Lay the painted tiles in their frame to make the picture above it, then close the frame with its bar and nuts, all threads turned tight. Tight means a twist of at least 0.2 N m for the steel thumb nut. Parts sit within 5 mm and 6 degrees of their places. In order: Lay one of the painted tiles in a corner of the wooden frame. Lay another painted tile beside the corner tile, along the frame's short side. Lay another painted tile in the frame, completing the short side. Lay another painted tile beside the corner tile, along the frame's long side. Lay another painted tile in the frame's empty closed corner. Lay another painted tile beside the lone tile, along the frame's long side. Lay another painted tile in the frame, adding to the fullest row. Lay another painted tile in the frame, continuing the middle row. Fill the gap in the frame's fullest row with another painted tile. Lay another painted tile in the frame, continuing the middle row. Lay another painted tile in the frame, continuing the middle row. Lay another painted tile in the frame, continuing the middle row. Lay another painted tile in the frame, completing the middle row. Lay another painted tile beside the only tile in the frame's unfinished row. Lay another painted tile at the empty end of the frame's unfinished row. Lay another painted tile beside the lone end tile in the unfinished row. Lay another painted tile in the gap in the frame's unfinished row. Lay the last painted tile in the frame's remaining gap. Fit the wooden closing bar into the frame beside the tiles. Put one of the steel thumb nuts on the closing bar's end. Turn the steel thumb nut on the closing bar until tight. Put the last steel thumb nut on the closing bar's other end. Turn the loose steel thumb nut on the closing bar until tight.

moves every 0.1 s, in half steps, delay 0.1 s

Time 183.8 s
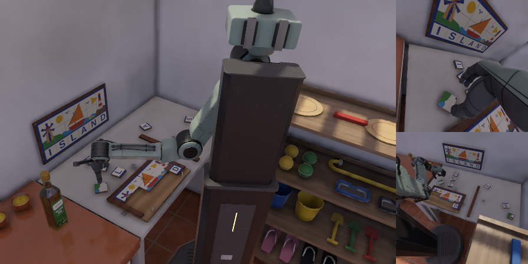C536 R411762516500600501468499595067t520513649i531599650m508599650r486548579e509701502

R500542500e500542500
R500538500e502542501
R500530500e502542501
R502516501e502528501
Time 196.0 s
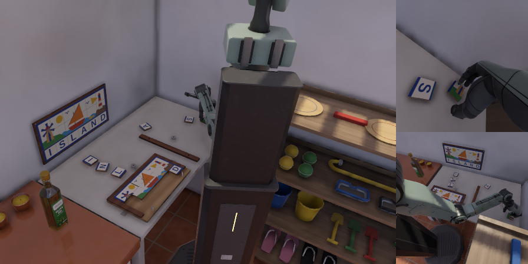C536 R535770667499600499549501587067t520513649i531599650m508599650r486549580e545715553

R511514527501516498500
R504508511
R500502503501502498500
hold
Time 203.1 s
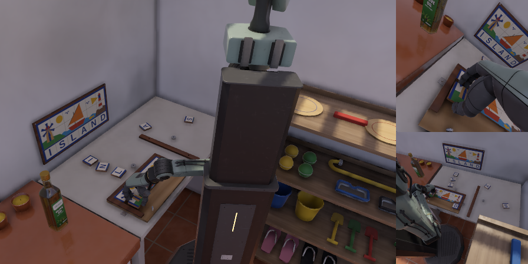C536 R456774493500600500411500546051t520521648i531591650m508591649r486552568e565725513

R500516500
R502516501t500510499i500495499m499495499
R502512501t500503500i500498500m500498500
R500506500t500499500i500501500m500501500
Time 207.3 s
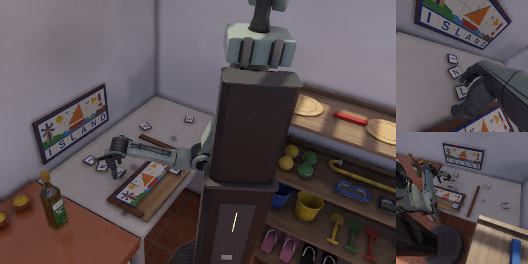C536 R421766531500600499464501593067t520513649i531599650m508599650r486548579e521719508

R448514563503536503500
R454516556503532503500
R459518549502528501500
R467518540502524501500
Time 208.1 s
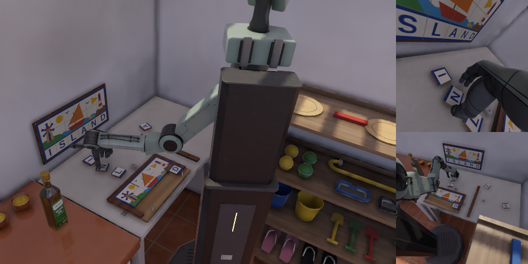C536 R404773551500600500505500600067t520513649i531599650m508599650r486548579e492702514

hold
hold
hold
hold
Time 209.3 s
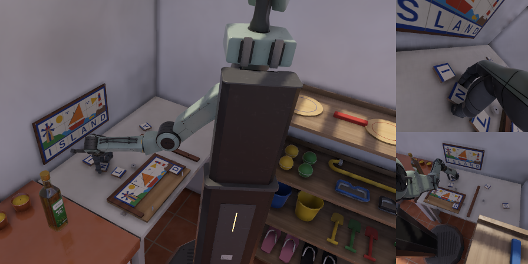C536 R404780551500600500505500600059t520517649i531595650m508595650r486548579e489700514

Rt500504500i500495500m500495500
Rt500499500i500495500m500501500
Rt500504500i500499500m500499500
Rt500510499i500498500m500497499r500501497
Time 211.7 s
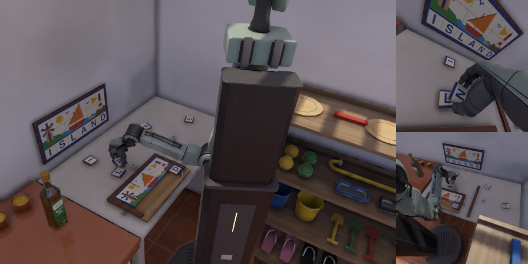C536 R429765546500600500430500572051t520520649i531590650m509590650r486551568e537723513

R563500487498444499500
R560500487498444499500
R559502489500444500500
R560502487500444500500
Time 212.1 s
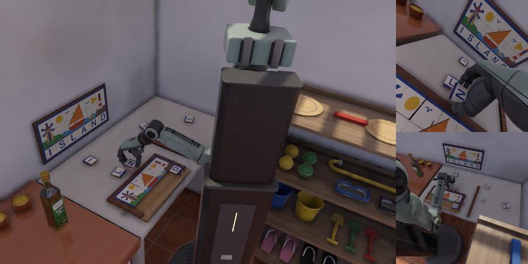C536 R443765543500600500406500535051t520520649i531590650m509590650r486551568e553725511

R560500487498444499500
R560500487498444499500
R563502487500442497500
R565502486500440497500
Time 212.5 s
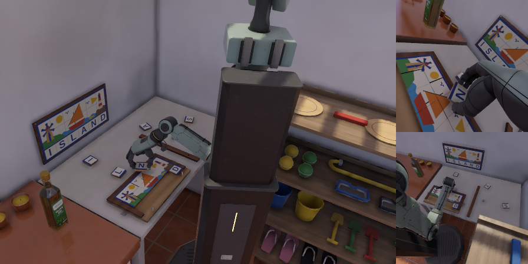C536 R456765540499600500400499493051t520520649i531590650m509590650r486551568e561725507

R567502485500438497500
R568506486500436497500
R568510486498436496500t502514498i499494499m499493498
R567516488498438496500
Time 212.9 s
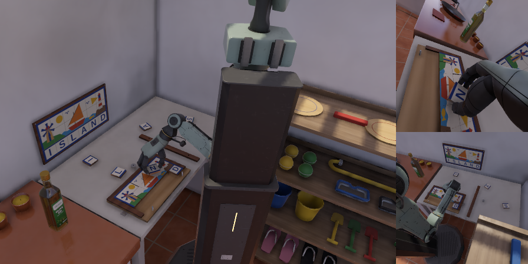C536 R471766536499600501415499448051t520520649i531590650m509590650r486551568e562725505

R561520488500442497500
R550522489500452497500
R539522493498464496500
R524518496499478494500
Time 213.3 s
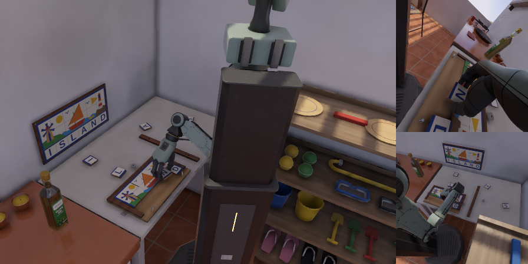C536 R484769533498600500444499417051t521520649i531591650m508590650r486551568e561725505

R511512499501490496500
hold
hold
R500500500
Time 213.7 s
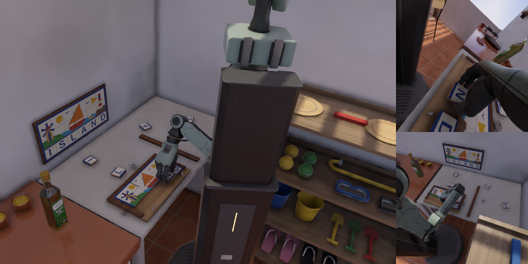C536 R488772533500600500453500412051t521520649i531591650m508590650r486551568e561725505

hold
Rt500514498i499493499
R500500500
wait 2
R501512498500496500500
R503522497499494502500
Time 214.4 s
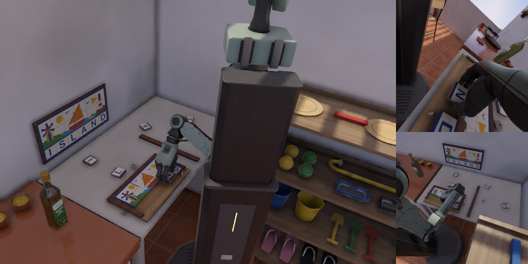C536 R488773533500600500453500411051t520520649i530591650m508590650r486551568e561725505

R500522500
R497518503t500510499i500495499m500495499
R496512502t500503500i500498500m500498500
R497506500t500499500i500501500m500501500
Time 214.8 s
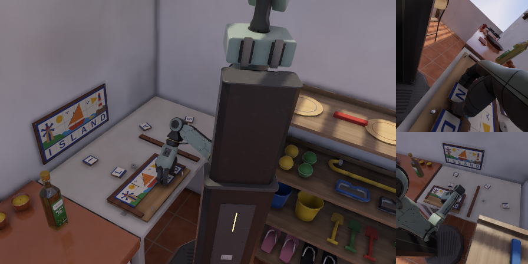C536 R487778533500600500455499410051t520520649i531591650m508590650r486551568e560725506

hold
R499500502501500498500i500501500m500501500
R498494499512500495500t500499500i500501500m500501500
R497488497522500489500t500497500i500503500m500503500
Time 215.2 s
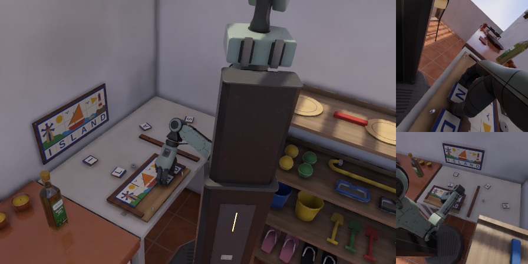C536 R487778533501600501456501410055t521518649i531592650m508592650r486551568e560725506

R500488500523500488500t500496500i500504500m500504500
R503492505520500491500t500498500i500504500m500504500r500498504
R509496515512500495500t499499500r500498506
R511500522
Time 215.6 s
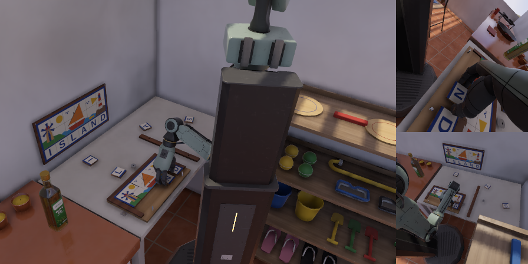C536 R488775534508598518456519412062t520515649i531596650m508596650r486550570e562725506

R511500522501500498500
R510500516
R507500511
R502500507
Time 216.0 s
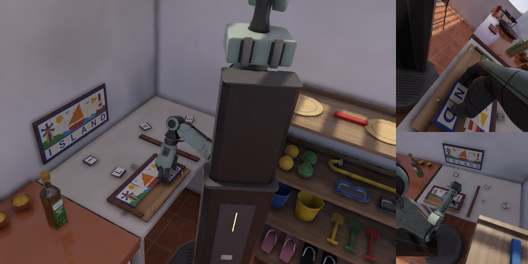C536 R490775539509598518457521412063t520515649i531597650m508597650r486549574e561725506

hold
hold
Ri500499500
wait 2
R498500496
R496498492t500498500i500501500m500502500r500499502
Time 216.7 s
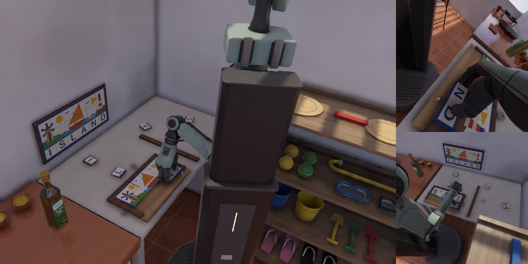C536 R490775539509598519457521412063t520515649i531597650m508597650r486549574e561725506

R498492493i500502500r500499504
R498484496499500502500r500499505
R494476501496502502500
R488468505493506502500
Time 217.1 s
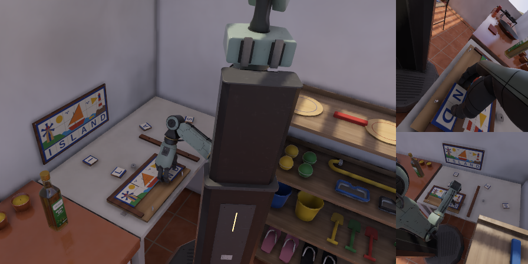C536 R489774538509598518457520412066t520513649i531598650m508599650r486548577e561725506

R471468510489514507500r500500501
R448472517487524510500
R423482522484536510500
R403490527485544511500
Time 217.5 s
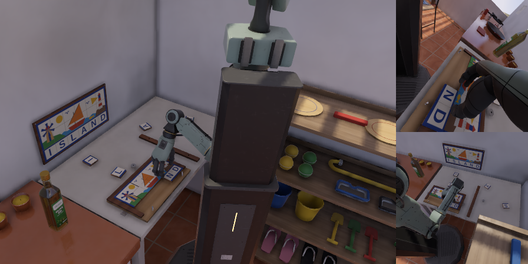C536 R483767539506599510446512416066t520513649i531599650m508599650r486548579e556725509

R392498528490550510500
R386500528494552508500
R385500527498554506500
R383500526501554506500
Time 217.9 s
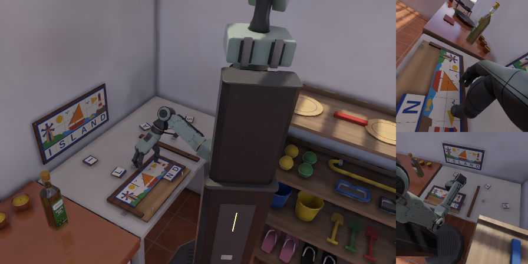C536 R459766545502600500419501441067t520513649i531599650m508599650r486548579e547724517

R383500526502554504500
R383500526502554501500
R383500526503554503500
R382500527502554504500
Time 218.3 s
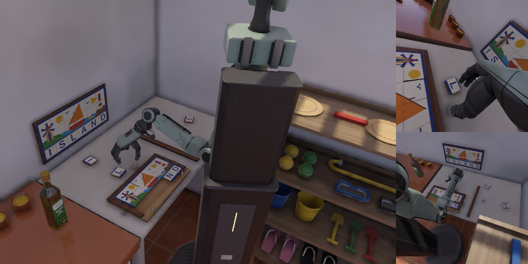C536 R433766551501600499402501478067t520513649i531599650m508599650r486548579e535722522

R382504527502554504500
R384508524503552503500
R394512522503548503500
R405516521503544503500
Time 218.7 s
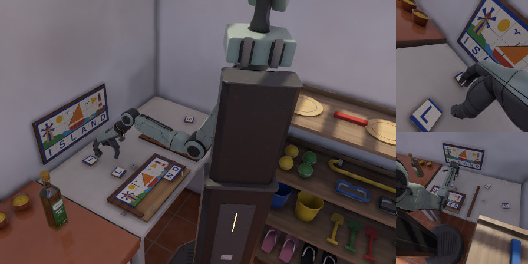C536 R408767557501600499402501519067t520513649i531599650m508599650r486548579e517716525

R419518516503538503500
R432518514503530503500
R454518512502520501500
R478514505502512501500
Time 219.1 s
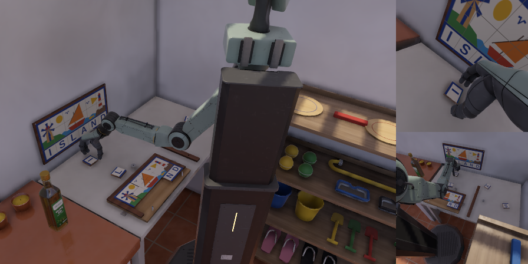C536 R389771561500600499411501546067t520513649i531599650m508599650r486548579e500707527

R492510501
R497502500
hold
hold
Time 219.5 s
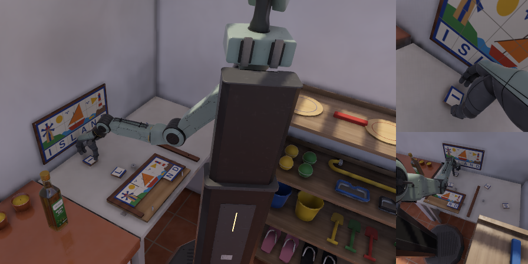C536 R386773562500600499414500551067t520513649i531599650m508599650r486548579e496704527

hold
hold
R501502498
R502512501
R502524501501500498500
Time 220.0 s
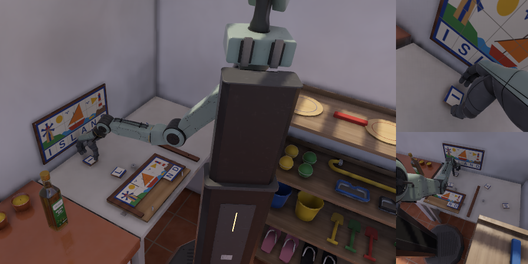C536 R386773561500600500414500551067t520513649i531599650m508599650r486548579e496704527

R500528500
R500528500t500502500i500498500m500498500
R500522500t500505500i500495500m500495500
R500514500m500495500
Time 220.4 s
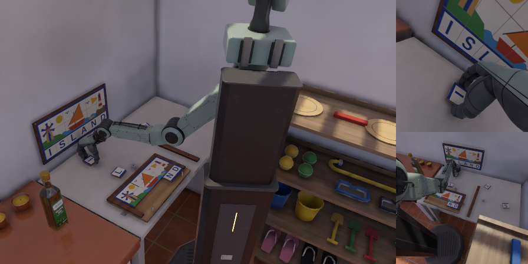C536 R386780562501600500414501551065t520514649i531598650m508598650r486548579e495703527

Rt500505500i500495500m500495500
R500502500t500504500i500495500m500495500
Rt500504500i500495500m500495500
Rt500499500i500495500m500495500
Rt500503500i500499500m500499500
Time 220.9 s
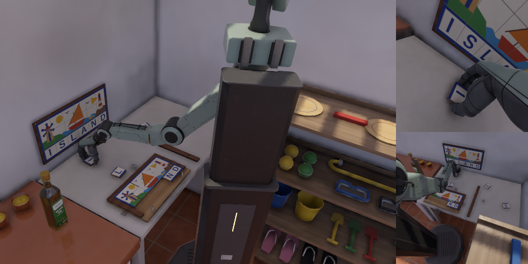C536 R386781562500600500414500551054t520519649i531591650m508591650r486548579e494702527

Rt500509499i500498499m500497499r500501498
Rt501515498i499496499m500496498r500500496
Ri499495499m500495498
Rt501514498i499493499m500493498r500500497
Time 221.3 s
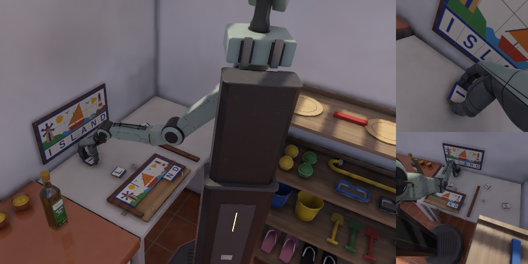C536 R386781562500600500414500551052t520520649i531591650m508591650r486549577e494702527

Rr500500497
R500498500r500500497
R500488500r500501497
R500476500r500501497
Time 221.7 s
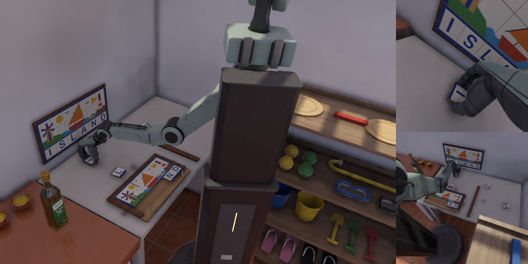C536 R386781562500600500414500551051t520520649i530591650m508591650r486549573e494702527

R504460498
R509448492500496500500r500501497
R525448479500486500500
R539454468500478500500
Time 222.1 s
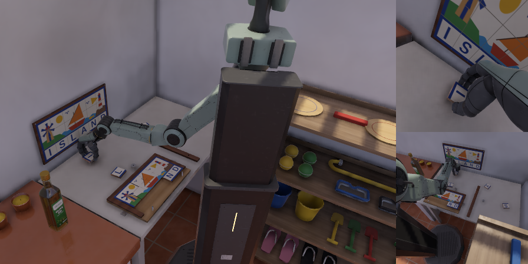C536 R387773561500600500413500550051t520520649i530591650m508591650r486550570e497705526

R559472450500466500500r500502498
R576486436498456499500
R588496427498450499500
R591500424498448499500
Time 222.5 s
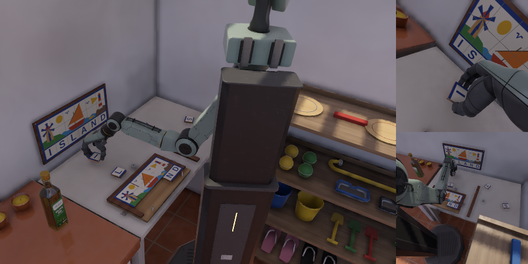C536 R399766550500600501404499527051t520520649i530591650m508591650r486552567e512714522

R592502423498446499500
R592502423498446499500
R592502423497446497500
R592502423497446497500
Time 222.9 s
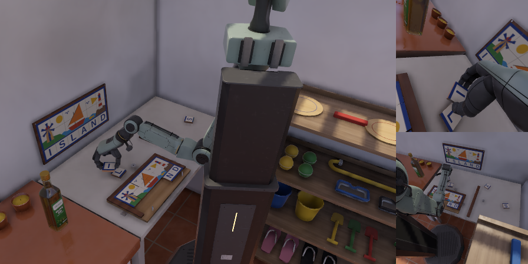C536 R419765534499600501401499487051t520520649i530591650m508591650r486552567e531721517

R590502421498448499500
R590502421500448497500
R592506423498446496500
R592510423497446497500
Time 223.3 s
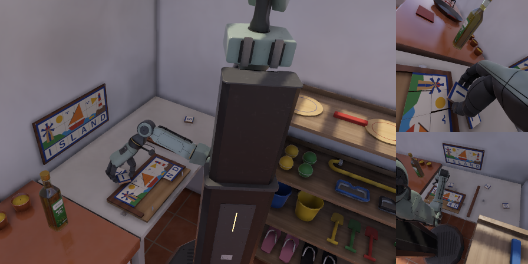C536 R439765517499600502414500450051t520520649i530591650m508591650r486552567e545724513

R589516423497448497500
R585520428498452496500
R569524441500460497500
R552524455498468499500
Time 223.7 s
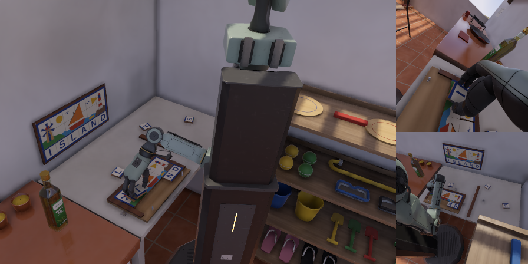C536 R459768500499600501439501421051t520520649i530591650m508591650r486552567e556725510

R533518473497480497500
R516512487497490497500
R504506495
hold
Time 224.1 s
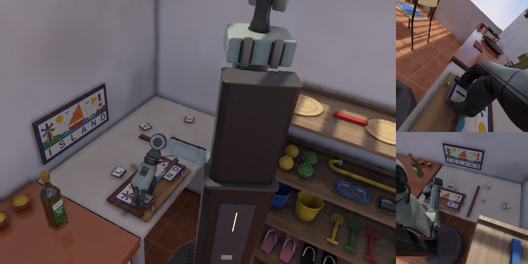C536 R467772494500600500453500412051t520520649i530591650m508591650r486552567e561725509

hold
hold
hold
R500512500
R500522500
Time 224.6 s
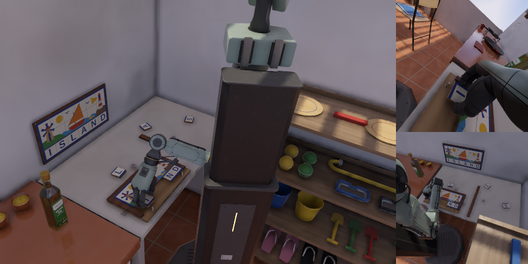C536 R467773493500600500454500411051t520520649i530591650m508591650r486552567e561725509

R500522500
R496516502t500510499i500495500m500495500
R496512502t500503500i500498500m500498500
R497506500t500499500i500501500m500501500
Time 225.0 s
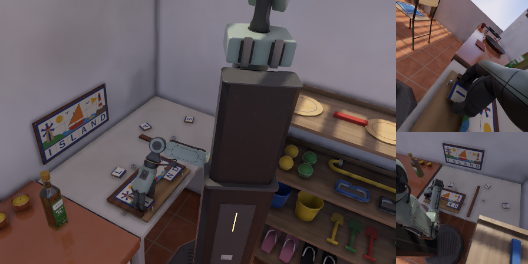C536 R467777493500600500453500411051t520520649i531591650m508591650r486552567e560725509

R499502502502500501500
R500500500499500502500i500501500m500501500
R502494501489500507500t500499500i500501500m500501500
R502490504480500512500t500497500i500503500m500503500
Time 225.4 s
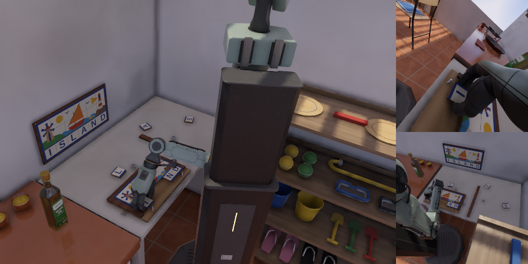C536 R466778494500600500453499411055t520518649i531592650m508592650r486552567e560725509

R500488503477500512500t500496500i500504500m500504500
R497492495480500509500t500497500r500499502
R493496484488500505500t500499500r500498506
R489500478495500503500
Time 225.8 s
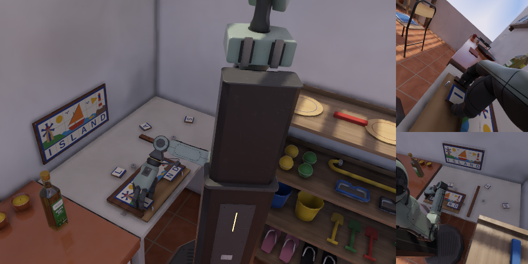C536 R466775493491598484454482413062t520515649i531596650m508596650r486552567e562725508

R491500480t500501500r500498506
R493500484
R495500491
R497500495
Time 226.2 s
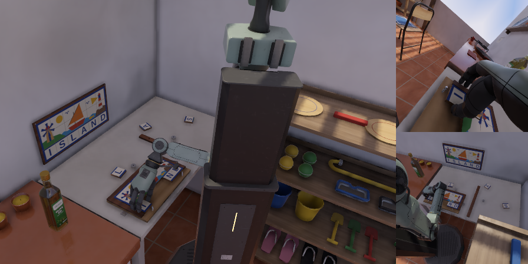C536 R464775489490598482455479413062t520515649i531596650m508596650r486549575e562725508

hold
R498498499
hold
hold
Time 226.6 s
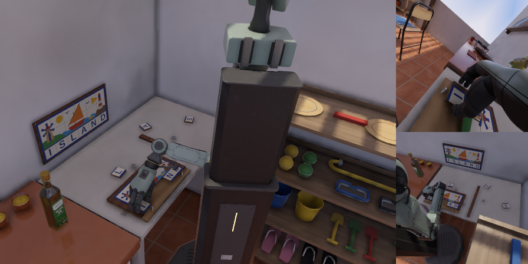C536 R463775488490598482454479413063t520514649i531596650m508596650r486549575e562725508

Rt500502500
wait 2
R502500504
R505500509t500501500i500502500m500502500r500500501
R505494507t500499500i500503500m500503500r500500503
R503484503t500498500
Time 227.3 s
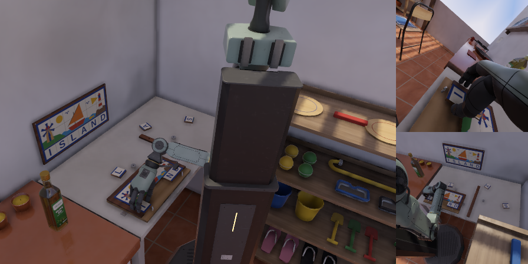C536 R464775489490598482454479413063t520515649i531597650m508597650r486549576e562725508

R499476504504502498500r500499503
R497470510507506495500
R491468526511516493500t500499500
R486470548513526490500
